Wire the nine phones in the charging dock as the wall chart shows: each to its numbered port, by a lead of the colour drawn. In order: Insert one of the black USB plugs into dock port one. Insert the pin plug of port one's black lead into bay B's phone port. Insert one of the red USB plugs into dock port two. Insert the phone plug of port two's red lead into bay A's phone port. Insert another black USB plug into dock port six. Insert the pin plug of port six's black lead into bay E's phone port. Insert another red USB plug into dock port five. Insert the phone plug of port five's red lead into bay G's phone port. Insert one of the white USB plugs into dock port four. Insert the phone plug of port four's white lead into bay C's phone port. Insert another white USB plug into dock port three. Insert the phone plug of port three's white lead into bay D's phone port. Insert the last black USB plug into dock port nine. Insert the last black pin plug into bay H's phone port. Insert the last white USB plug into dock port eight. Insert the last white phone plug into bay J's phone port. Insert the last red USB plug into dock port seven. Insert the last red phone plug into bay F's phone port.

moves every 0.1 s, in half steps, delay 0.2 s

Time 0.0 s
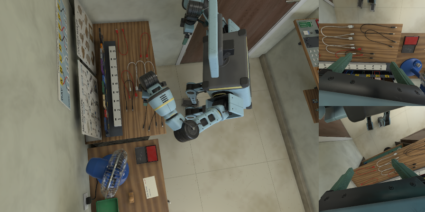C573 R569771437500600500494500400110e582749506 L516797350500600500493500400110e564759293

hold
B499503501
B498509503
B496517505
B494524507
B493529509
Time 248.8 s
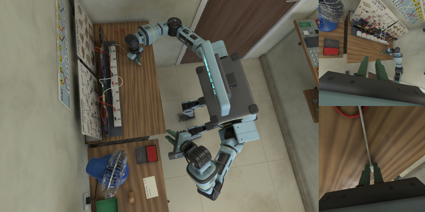C573 R503853433520596482564501577011e560808478 L540755289451569553506442582022e596780226

R450412531500488543500
R432420539501484559500e533464533
R423428544502482566500e541468537
R422428545503482569500e542482533
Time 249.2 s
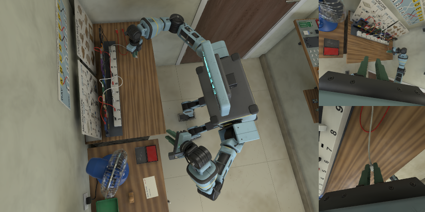C573 R493835439492598484554518582011e564801482 L540756288451569553506442581022e596780226

R422428545505480568500e544486532
R424428546511480566500e540486527
R430430545518480566500
R430430543525480565500
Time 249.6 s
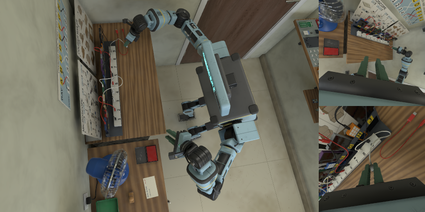C573 R477820449449585485528533590011e572797488 L540756289451569553506442582022e596780226

R433432542529480562500
R435432543531480561500
R434430540531480561500
R433440537529482558500
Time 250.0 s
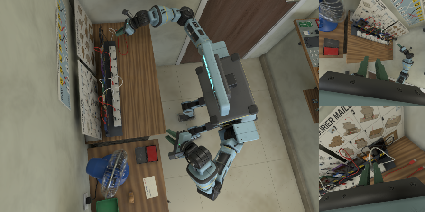C573 R463805459418556490501520598011e577797491 L540755289451569553506442581022e596780227

R424472524521488542500
R418512507513492527500
R425538497507496513500
R442550495
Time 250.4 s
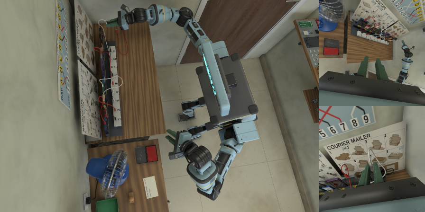C573 R448798464405530488488501599011e573799488 L540755289451569553506442582022e596780227

R464548495
R484542496
R494526499
hold
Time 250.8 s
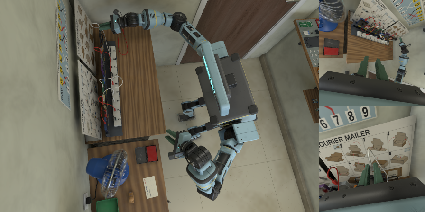C573 R439807463405529488487500599011e566804484 L540755288451569553506442582022e596780227

hold
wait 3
R501502498
hold
hold
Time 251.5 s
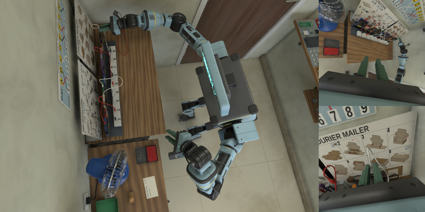C573 R439808464405529488487500599011e566804484 L540755289451569553506442582022e596780227

hold
R498506499499500502500
R499510497498500504500
R499512497
R500508500
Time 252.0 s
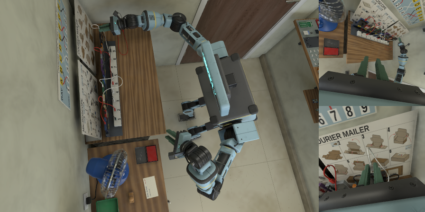C573 R439809463405528488487500599011e566805484 L540755289451569553506442582022e596780227

R500508500
R500510500
R500510500
R500510500
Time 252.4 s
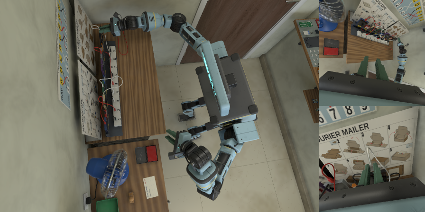C573 R439811463405527488487501599011e567805484 L540755289451569553506442582022e596780227

R500512500
R500514500
R500514500
hold
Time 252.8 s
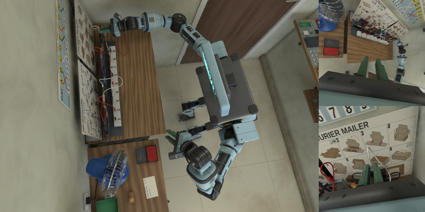C573 R439812463404526488487501599011e567806484 L540755288451569553506442581022e596780227

hold
R500520500
R500524500
R500528500
R499528497
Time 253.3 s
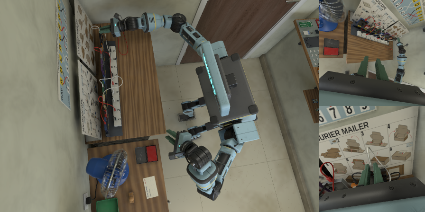C573 R439812463404525488487501599011e567806484 L540755288451569553506442581022e596780227

R499528497
hold
R501516498
R501510498
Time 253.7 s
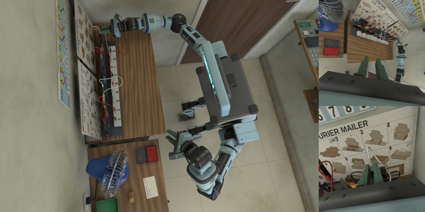C573 R439813463404525488488500599011e567807484 L540755288451569553506442581022e596780227

R499506497
R501502498
hold
R501502498
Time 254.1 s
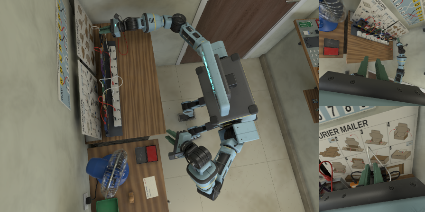C573 R439813463404526488488500599011e567806484 L540755289451569553506442582022e596780227

hold
hold
R501502498500500500517
hold
hold
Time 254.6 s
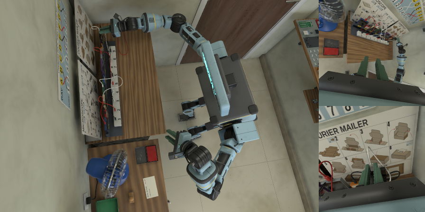C573 R439814463404527488488500599019e567806484 L540755289451569553506442582022e596780227

hold
hold
hold
R512496502
R537488506
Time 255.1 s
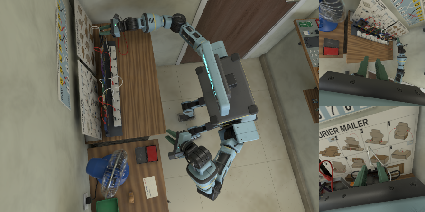C573 R439814463404527488488500599028e567806484 L540755289451569553506442582022e596780227

R564480511
R586476513
R598474515498500499500
R603472518495502497500
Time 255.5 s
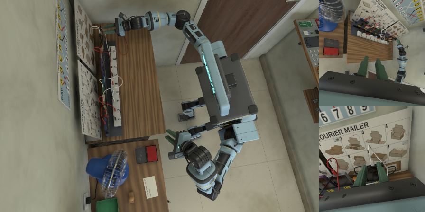C573 R451810465404527488488500599028e578801491 L540755289451569553506442581022e596780227

R590478517483510498500
R564490520466522496500
R536504518454530494500
R511512522446536495500
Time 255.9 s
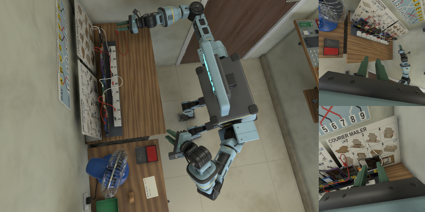C573 R470806468404527493496513599028e595790498 L540755289451569553506442581022e596780227

R496518521442540495500
R490520520439542496500
R488520519439542496500
R491520518440542498500
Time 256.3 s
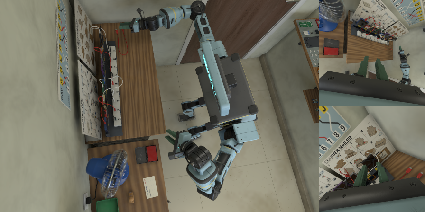C573 R471809473405530508524552582028e594791498 L540755289451569553506442582022e596780227

R491520518441542501500
R491520518443544502500
R491520518442546504500e470514489
R492520516444546505500e469510491
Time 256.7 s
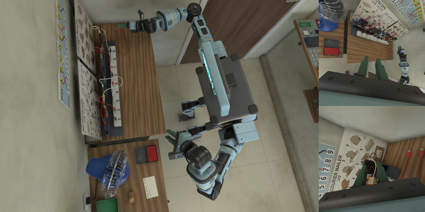C573 R469813477410536523543581541028e588795496 L540755289451569553506442582022e596780227

R493520519444546507500
R492522516444546507500
R493522517446548508500
R493522514448548509500
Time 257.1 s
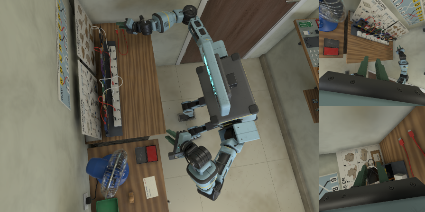C573 R467818480418544536543589489028e582797493 L540756288451569553506442581022e596780226

R493522517448550509500
R493520517452552511500
R493520517455554513500
R493522517454556515500
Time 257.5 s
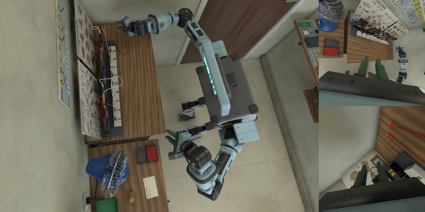C573 R466822484429554546523579443028e575801489 L540755289451569553506442582022e596780226

R494522515454556515500
R495522513457556514500
R494520515459556515500
R494520515460558516500e464508470
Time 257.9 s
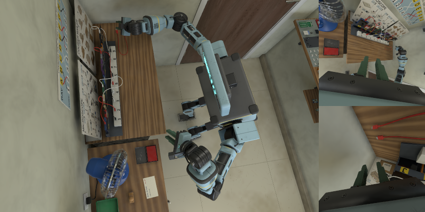C573 R464827487444564553486555418028e567806484 L540755289451569553506442582022e596780226

R495520513463560515500
R495520513468564515500
R494522515472566515500
R494522515474566516500
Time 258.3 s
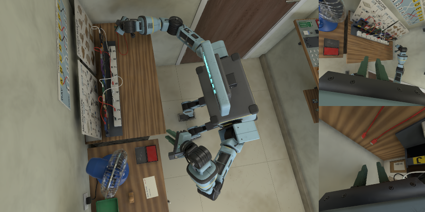C573 R463831490460573555444528422028e559808477 L540755289451569553506442582022e596780226

R495520513474564516500
R496522512475564514500
R496530512477558513500
R494552511484542510500
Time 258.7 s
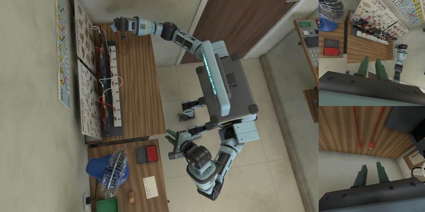C573 R462836493479581555411507455028e549808466 L540755289451569553506442582022e596780226

R496566512490524506500
R498562508496510503500
R499548506
R497524501
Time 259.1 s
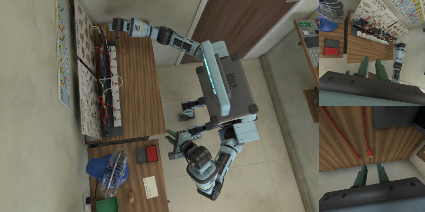C573 R462849496487585551403500476028e545810459 L540755289451569553506442582022e596780226

hold
hold
hold
R502500501
hold
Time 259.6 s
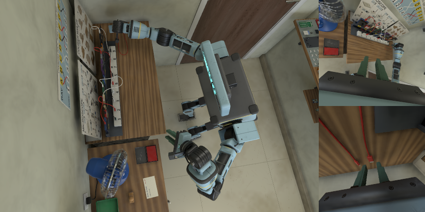C573 R461852496487585551403500475028e545811459 L540755289451569553506442582022e596780226

R501510498500498500500
R502524496500494500500
R502528496500494500500
R501526498
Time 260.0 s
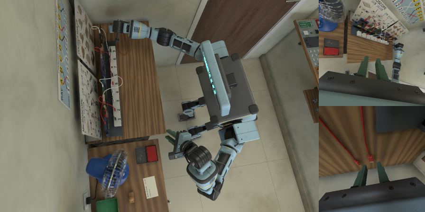C573 R462853495486585551403500474028e546813460 L540755288451569553506442581022e596780226

R498520499
R500516500
hold
hold
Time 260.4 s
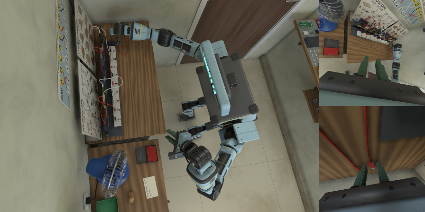C573 R462858495485585551404500472028e547815459 L540755289451569553506442582022e596780226

R500504500
R500506500
R500512500
R500500500
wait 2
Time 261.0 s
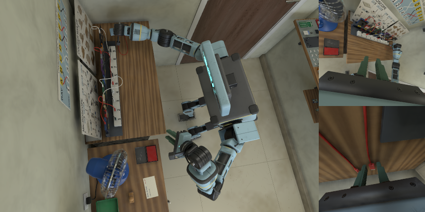C573 R462858495485584551404499472027e547815459 L540755288451569553506442581022e596780226

hold
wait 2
R498500504
R497500505
hold
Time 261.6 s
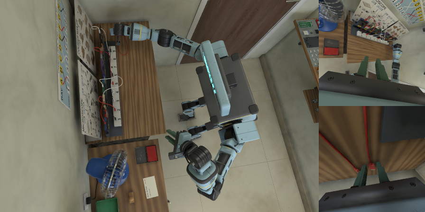C573 R462858495485585551404500472028e547815459 L540755288451569553506442582022e596780226

hold
hold
R500500500500500500472
hold
hold
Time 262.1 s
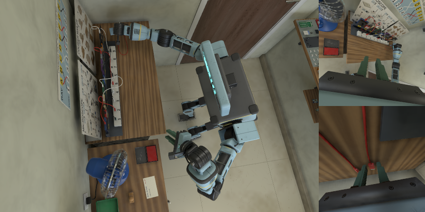C573 R461858496485585551404500472027e546815459 L540755289451569553506442582022e596780226

hold
hold
hold
hold
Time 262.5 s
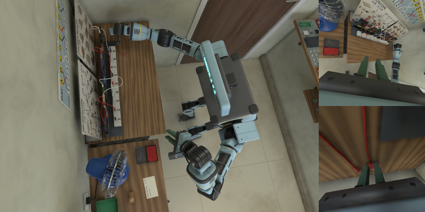C573 R461858496485585551404500472015e546815459 L540755289451569553506442582022e596780226

hold
R503498499
R510478494
R521452486500498500500
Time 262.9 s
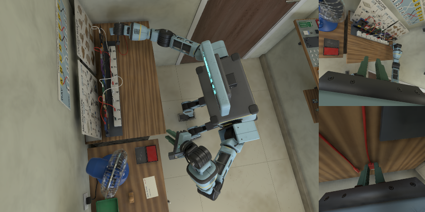C573 R461858496485585551404500472015e547815459 L540755289451569553506442582022e596780226

R530426473500494500500
R537410463499488502500
R536404449497474505500
R534406439496460507500
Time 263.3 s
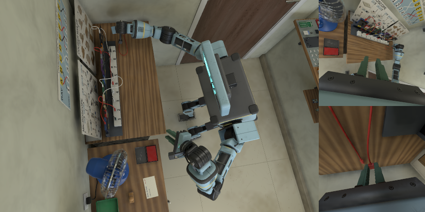C573 R467844490481584550405498467015e553814468 L540755289451569553506442581022e596780226

R530412430497446510500e547478556
R528416420498434512500
R528420415500428513500
R526420415503428515500
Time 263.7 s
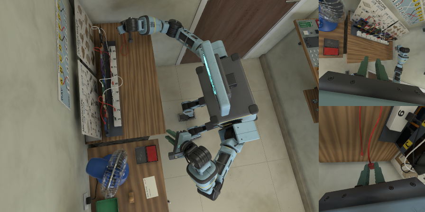C573 R474825475458582538425491435015e563810480 L540756289451569553506442581022e596780226

R525420416510428519500
R527418417517430520500
R529420418520432522500
R528420420522432523500
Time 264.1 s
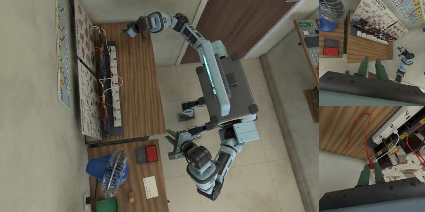C573 R479807458433573515469492405015e571805487 L540755289451569553506442581022e596780226

R529420423526432525500
R532420426527436525500
R538422432531438527500
R541422438535442527500e512476508
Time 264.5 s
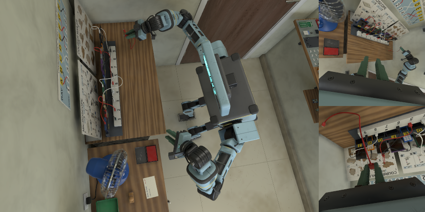C573 R486791441420559492517510402015e576801490 L540755289451569553506442581022e596780226

R544424442539444529500e508480506
R543426443538444531500
R544428446539448534500
R544426446541450535500
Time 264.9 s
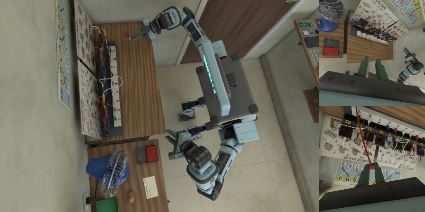C573 R495774428416547472549543424015e577797491 L540756288451569553506442582022e596780226

R544428446541452537500
R543430448540454541500
R544430451540456545500
R544430451541458546500
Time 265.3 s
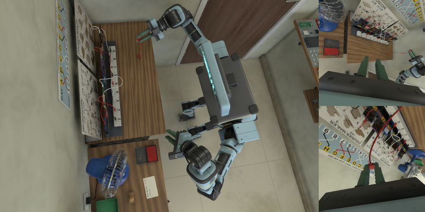C573 R504759416418536455554575462015e572796488 L540755288451569553506442582022e596780226

R540436453539462543500
R536446458533466537500
R528458467525474531500
R523468478519480524500
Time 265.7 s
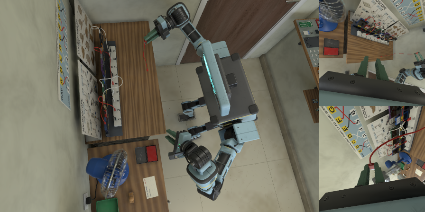C573 R513745406424526441533595500015e565793483 L540756288451569553506442582022e596780226

R514482487511488514500
hold
hold
hold
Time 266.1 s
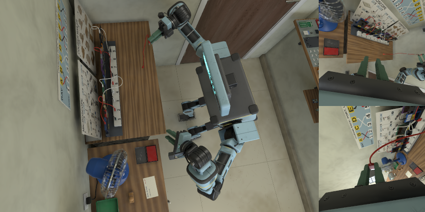C573 R516741403427523436521597511015e562792481 L540755289451569553506442582022e596780226

hold
hold
hold
hold
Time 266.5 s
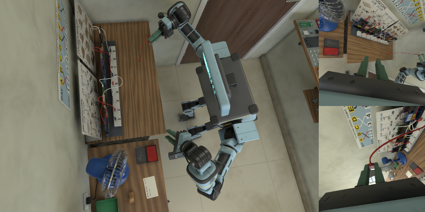C573 R516741403427523436521597511015e562792481 L540755289451569553506442582022e596780226

hold
R500498500
hold
hold
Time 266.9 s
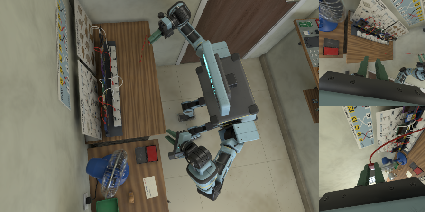C573 R516741403427523436521597511015e562792481 L540755289451569553506442582022e596780226

hold
hold
hold
hold
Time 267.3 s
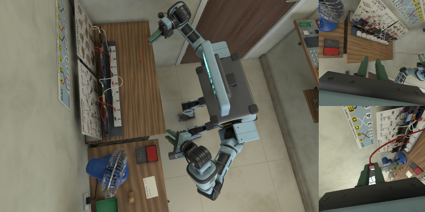C573 R516741403427523436521597511015e562792481 L540755289451569553506442582022e596780226

hold
hold
hold
hold
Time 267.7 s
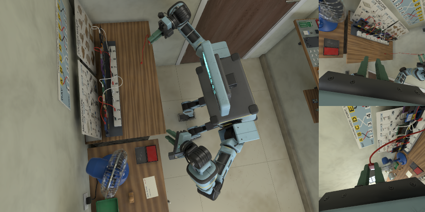C573 R516741403427523436521597511015e562792481 L540755289451569553506442582022e596780226

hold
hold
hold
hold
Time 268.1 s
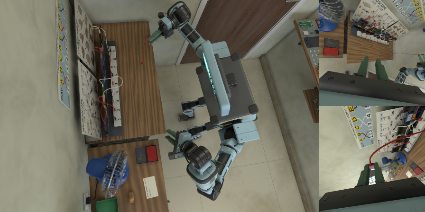C573 R516741403427523436521597511015e562792481 L540755289451569553506442582022e596780226

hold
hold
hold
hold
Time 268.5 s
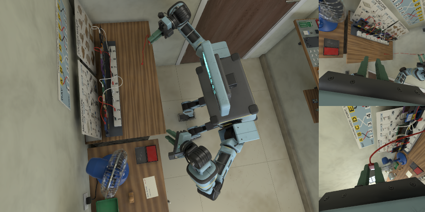C573 R516741403427523436521597511015e562792481 L540755289451569553506442582022e596780226

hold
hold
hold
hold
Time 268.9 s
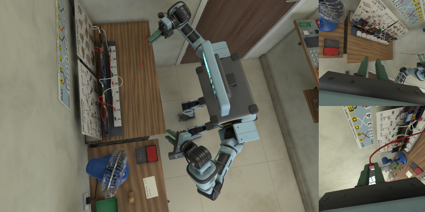C573 R516741403427523436521597511015e562792481 L540755289451569553506442582022e596780226

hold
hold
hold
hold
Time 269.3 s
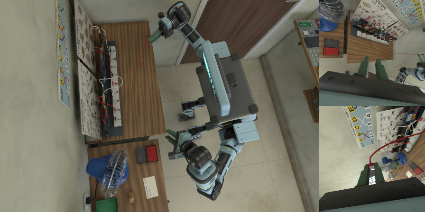C573 R516741403427523436521597511015e562792481 L540755289451569553506442582022e596780226

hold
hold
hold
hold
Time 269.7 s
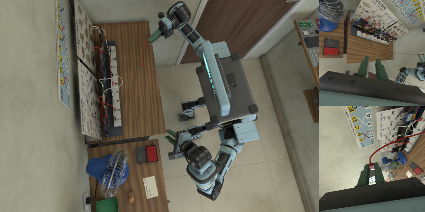C573 R516741403427523436521597511015e562792481 L540755289451569553506442582022e596780226

R495526502508502502500
R489552503517504507500
R485572503523506508500
R481584506527506509500
R476592508531504509500
